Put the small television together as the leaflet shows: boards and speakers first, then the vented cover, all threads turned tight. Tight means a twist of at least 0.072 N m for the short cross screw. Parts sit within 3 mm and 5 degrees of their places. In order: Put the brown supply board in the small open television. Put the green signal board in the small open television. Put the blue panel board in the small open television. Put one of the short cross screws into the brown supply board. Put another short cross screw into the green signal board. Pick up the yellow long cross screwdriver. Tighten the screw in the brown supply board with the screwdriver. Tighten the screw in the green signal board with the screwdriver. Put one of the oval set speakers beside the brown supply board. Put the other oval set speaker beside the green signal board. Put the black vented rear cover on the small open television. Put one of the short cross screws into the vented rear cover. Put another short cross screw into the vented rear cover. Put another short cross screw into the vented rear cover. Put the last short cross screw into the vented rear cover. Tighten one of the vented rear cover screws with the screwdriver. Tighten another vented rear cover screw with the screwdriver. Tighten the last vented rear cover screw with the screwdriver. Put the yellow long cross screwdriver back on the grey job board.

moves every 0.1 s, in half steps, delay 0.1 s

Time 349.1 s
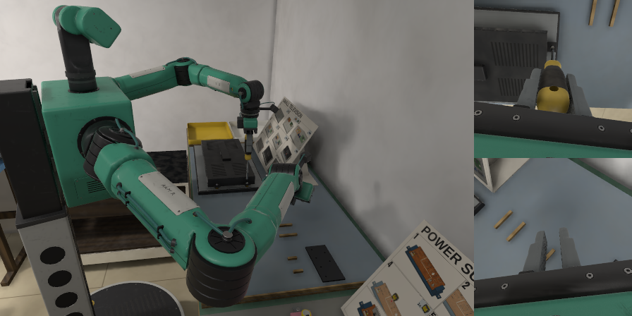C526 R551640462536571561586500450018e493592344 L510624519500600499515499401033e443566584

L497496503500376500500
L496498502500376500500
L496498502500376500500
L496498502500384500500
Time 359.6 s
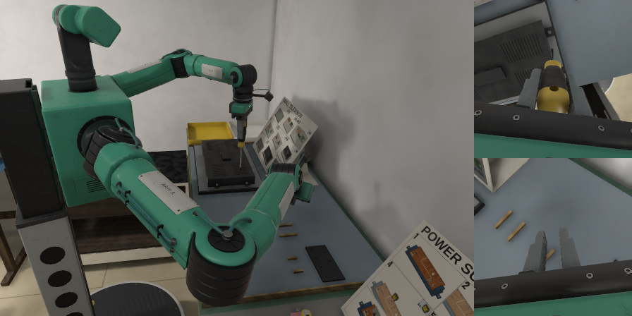C526 R551640462536571561586500450018e493592344 L502611517500600500479500402033e440559586

L450498495500406500500
L450498495499406501500
L452498493499406501500
L450498495500406500500
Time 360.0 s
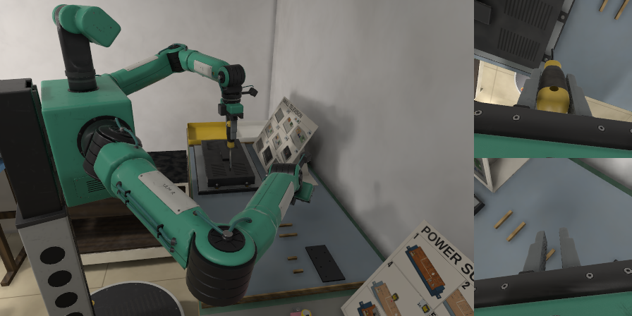C526 R551640462536571561586500450018e493592344 L493611516500600500544500410033e436554589

L450496495500406500500
L453498494500412500500e480468503
L462506494500424500500
L470514497500440500500
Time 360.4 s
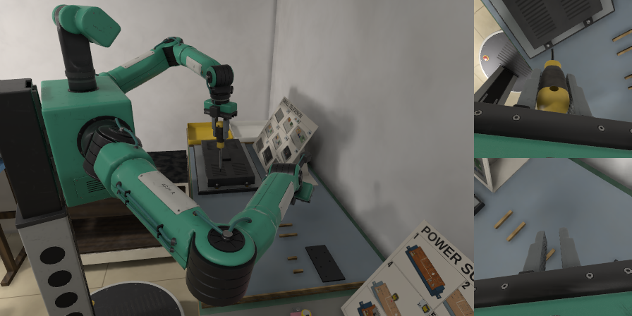C526 R551640462536571561586500450018e493592344 L483611515501600501590500456033e431548591

L482524499499466501500
L492526500
L496518502499498499500
hold
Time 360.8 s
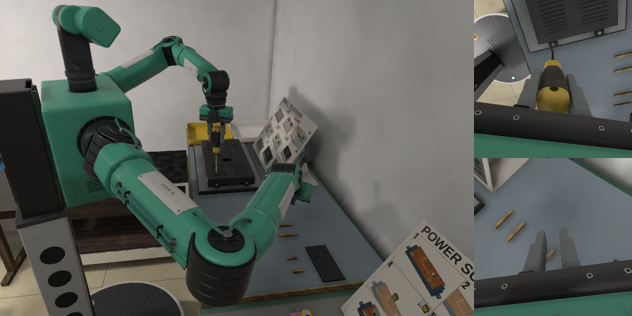C526 R551640462536571561586500450018e493592344 L480616514500600500597500475033e431547591

hold
hold
L497524500
L499548501
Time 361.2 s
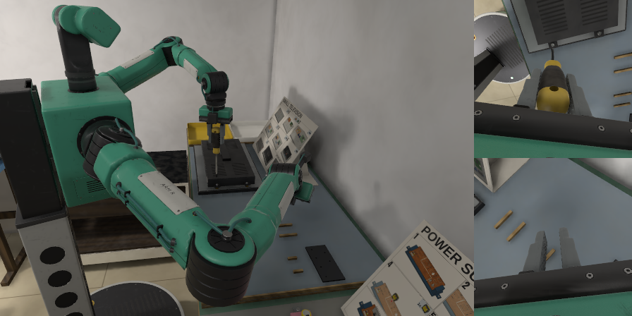C526 R551640462536571561586500450018e493592344 L480617514501600500597499476033e430547592

L499548501
L499528501
hold
hold
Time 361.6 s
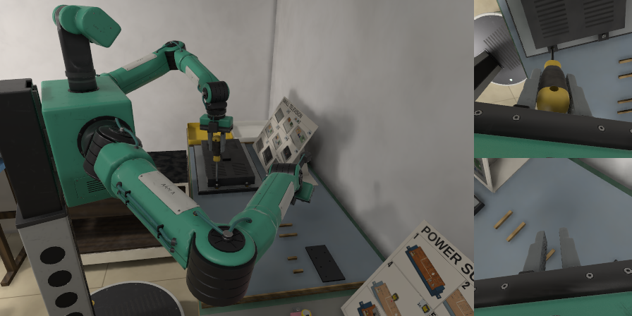C526 R551640462536571561586500450018e493592344 L481625514500600500597500476033e432551592

hold
hold
L497506500500534500500
L497506500500570500500
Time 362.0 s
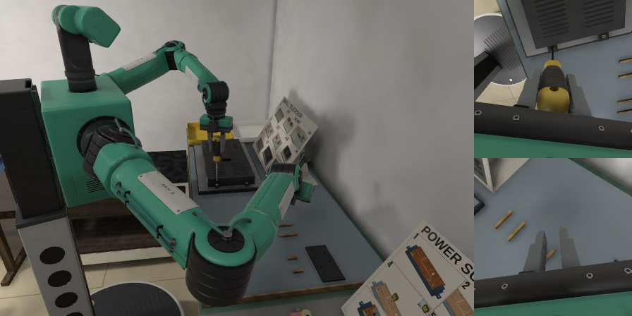C526 R551640462536571561586500450018e493592344 L481625514501600500597500474033e432551592

L497506500500598500500
L499506501500614500500e506528505
L499506501500624500500
L497506500500626500500
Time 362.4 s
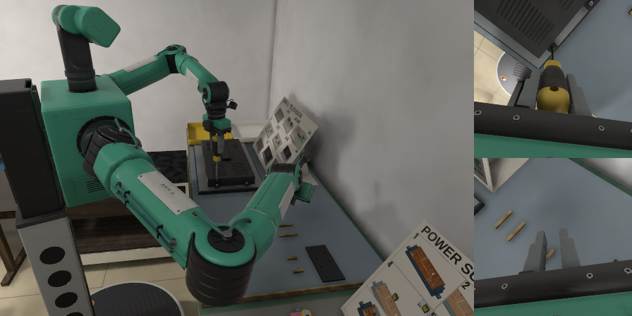C526 R551640462536571561586500450018e493592344 L481625514501600500555500417033e433555593

L497506500500626500500
L497506500500626500500
L497506500500626500500e506526503
L496506499500624500500
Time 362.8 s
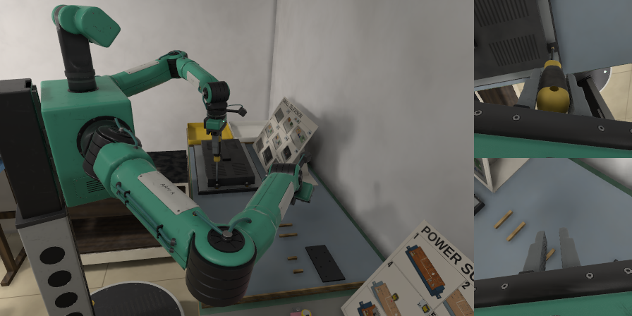C526 R551640462536571561586500450018e493592344 L481625514500600499469499405033e434561594

L496506499500626500500
L494504500500626500500
L494504500500626500500e503520503
L494504500500626500500
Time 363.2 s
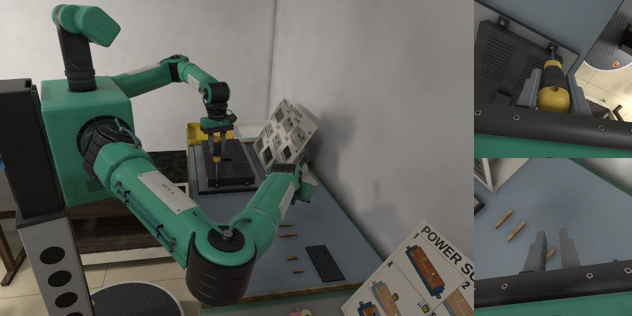C526 R551640462536571561586500450018e493592344 L481625513500600499406500465033e435565594

L494504500500626500500
L496504502500626500500
L496504502500626500500e503518500
L496506502500624500500
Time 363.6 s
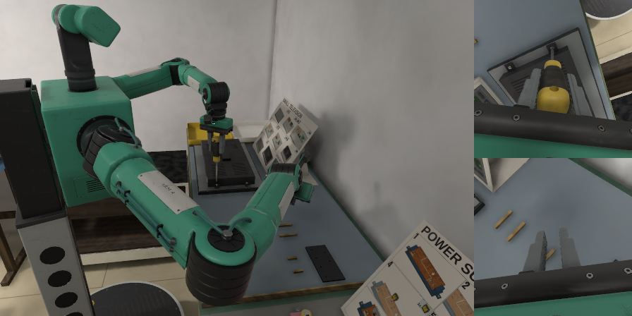C526 R551640462536571561586500450018e493592344 L480625513499600500414499552033e435569594

L496506502500626500500
L496506502500626500500
L496506502500624500500e501514501
L496504502500616500500
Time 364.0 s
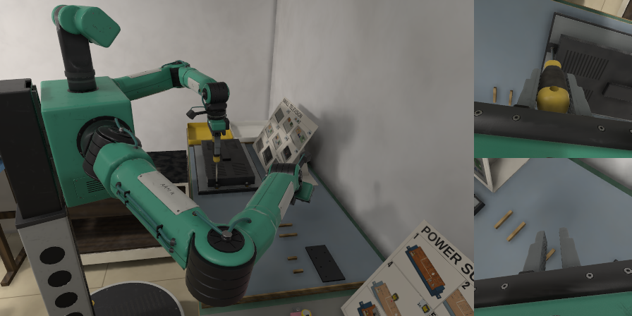C526 R551640462536571561586500450018e493592344 L480625514500600501487499599033e436572594

L496498502499576501500
L496490502499526501500
L497490500499474501500
L496492499500434500500
